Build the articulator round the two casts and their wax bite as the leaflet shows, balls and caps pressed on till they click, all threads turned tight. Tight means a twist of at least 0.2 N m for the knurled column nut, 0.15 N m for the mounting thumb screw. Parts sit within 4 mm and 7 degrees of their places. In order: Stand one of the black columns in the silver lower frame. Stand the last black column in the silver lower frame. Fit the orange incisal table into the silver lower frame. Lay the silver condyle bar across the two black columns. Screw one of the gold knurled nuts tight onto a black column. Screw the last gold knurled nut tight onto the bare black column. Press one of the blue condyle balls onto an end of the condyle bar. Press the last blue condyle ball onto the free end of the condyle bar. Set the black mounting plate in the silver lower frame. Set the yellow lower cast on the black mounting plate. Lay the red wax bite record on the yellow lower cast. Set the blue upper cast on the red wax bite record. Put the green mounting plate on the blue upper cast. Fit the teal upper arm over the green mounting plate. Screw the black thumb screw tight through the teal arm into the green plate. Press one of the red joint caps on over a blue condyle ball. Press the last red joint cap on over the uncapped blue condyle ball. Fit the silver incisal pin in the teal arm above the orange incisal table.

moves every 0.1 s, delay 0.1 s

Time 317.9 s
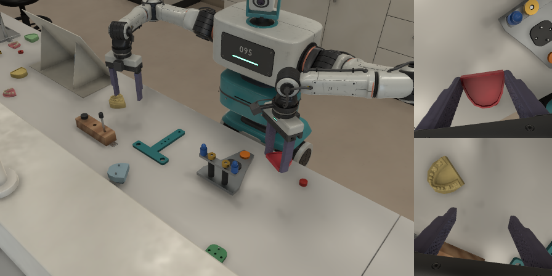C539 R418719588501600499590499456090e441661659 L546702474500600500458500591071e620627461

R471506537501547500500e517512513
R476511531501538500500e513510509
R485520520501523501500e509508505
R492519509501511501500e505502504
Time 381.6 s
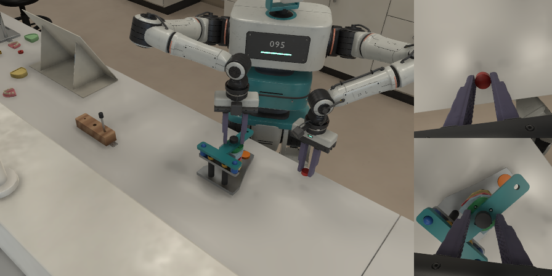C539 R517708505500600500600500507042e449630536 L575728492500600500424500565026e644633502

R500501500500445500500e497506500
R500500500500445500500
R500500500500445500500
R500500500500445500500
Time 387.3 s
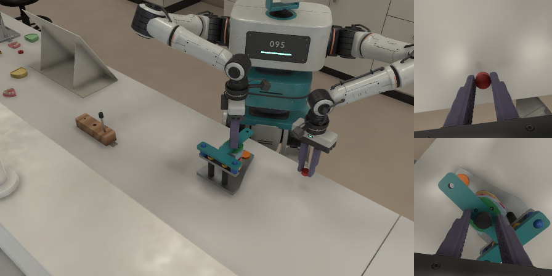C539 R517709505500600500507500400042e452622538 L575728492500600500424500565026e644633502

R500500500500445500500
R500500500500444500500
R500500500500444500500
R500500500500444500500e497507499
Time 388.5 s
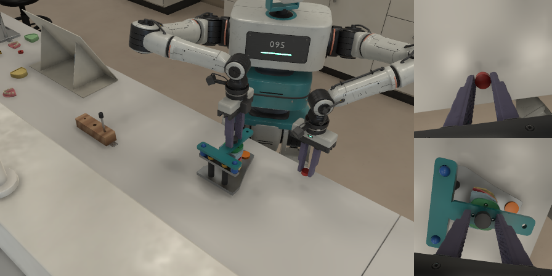C539 R517708505500600500549500587042e448634536 L575728492500600500424500565026e644633502

R500501500500445500500e500504499
R500500500500445500500
R500500500500444500500
R500500500500444500500
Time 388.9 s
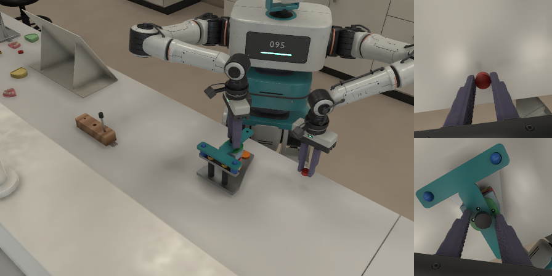C539 R517708505501600500466500594042e448636535 L575728492500600500424500565026e644633502

R500500500500444500500
R500500500500444500500e500503499
R500500500500448500460
R500500500499468500460
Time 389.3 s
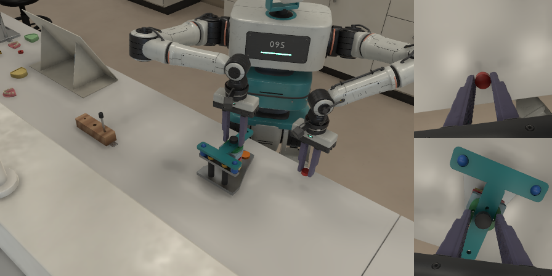C539 R517708505501600500407500536042e447639535 L575728492500600500424500565026e644633502

R500501500500489500460
R500500500
R500500500500500500473
hold
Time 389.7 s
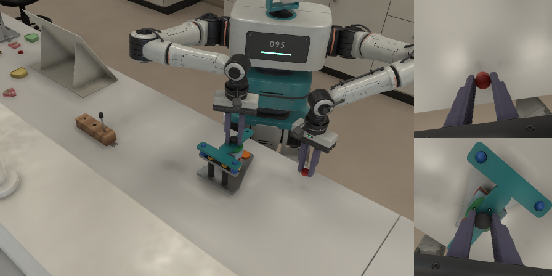C539 R517709505500600501402500518027e447640535 L575728492500600500424500565026e644633502

hold
hold
R500500500500522500500
R500500500500543500500
R500500500500549500500e501493501
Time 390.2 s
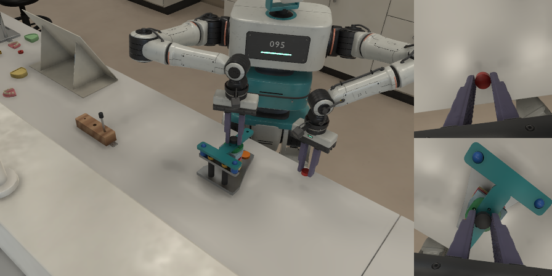C539 R517709505501600500405501531026e447640535 L575728492500600500424500565026e644633502

R500500500500549500500
R500500500500549500500
R500500500500550500500
R500500500500550500500e502492501
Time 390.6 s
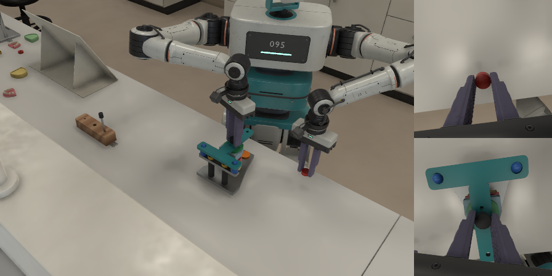C539 R517709505500600500452500588026e447638535 L575728492500600500424500565026e644633502

R500500500500549500500
R500500500500549500500
R500500500500550500500
R500500500500550500500e501493501
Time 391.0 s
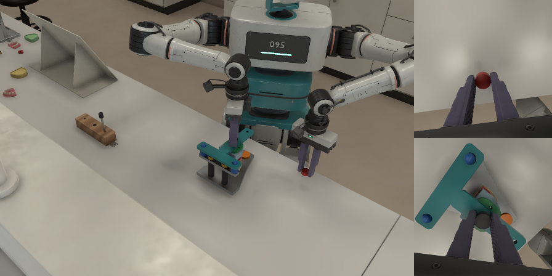C539 R517709505500600500526500597026e448635536 L575728492500600500424500565026e644633502

R500500500500548500500
R500500500500540500500
R500500500500530499500
R500500500500516499500
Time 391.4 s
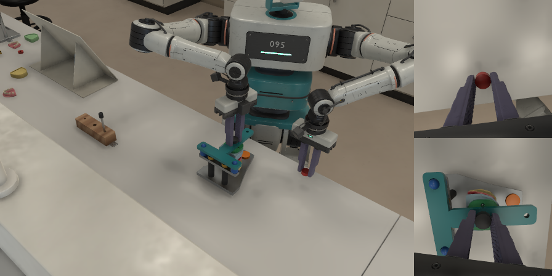C539 R517709505500600500582500557026e449633536 L575728492500600500424500565026e644633502

R500500500500505500500
hold
hold
R500500500500514500500
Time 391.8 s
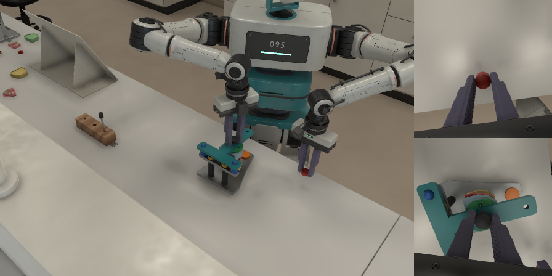C539 R517709505500600500590500544026e449632536 L575728492500600500424500565026e644633502

R500500500500527500500e501493502
R500500500500532500500
R500500500500532500500
R500500500500532499500
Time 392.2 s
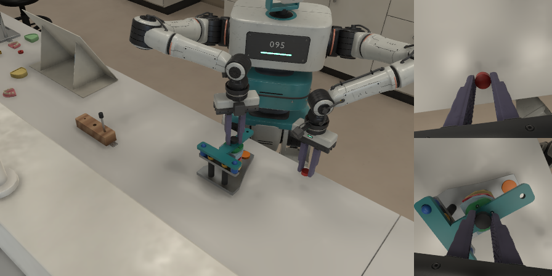C539 R517709505499600500599501513026e449630536 L575728492500600500424500565026e644633502

R500500500500532499500
R500500500500532500500
R500500500500532500500
R500500500500527500500e502493501
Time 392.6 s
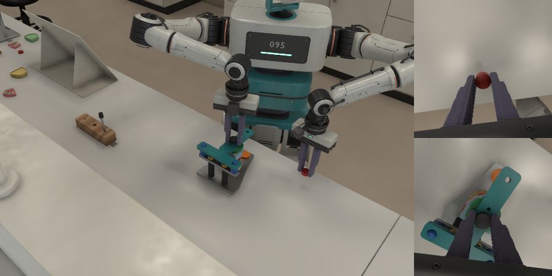C539 R517709505500600500594500465026e450629537 L575728492500600500424500565026e644633502

R500500500500522500500
R500500500500520500500
R500500500500519500500
R500500500500519500500
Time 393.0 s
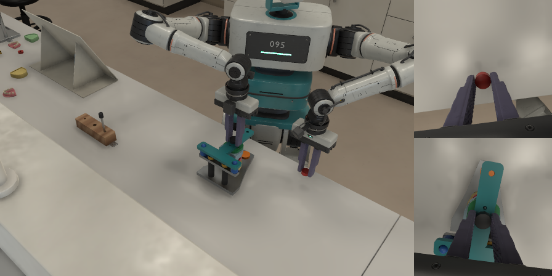C539 R517709505500600500576500435027e450626537 L575728492500600500424500565026e644633502

R500500500500518500500
R500500500500512500500
hold
hold
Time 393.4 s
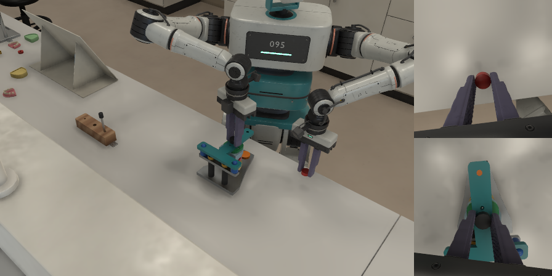C539 R517709505500600500559500419027e451626537 L575728492500600500424500565026e644633502

R500500500500505500500
R500500500500510500500
R499500500500512500500
R499500500500511500500
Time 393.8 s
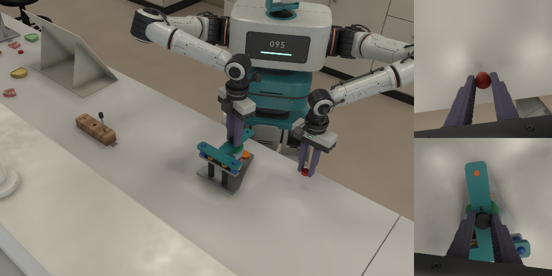C539 R517709505500600500553500415027e451625537 L575728492500600500424500565026e644633502

R500500500500507500500
hold
hold
R500500500500501500514
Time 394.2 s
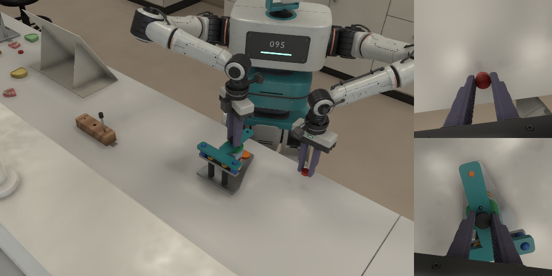C539 R517709505500600500545500411026e451625537 L575728492500600500424500565026e644633502

hold
hold
hold
hold
hold
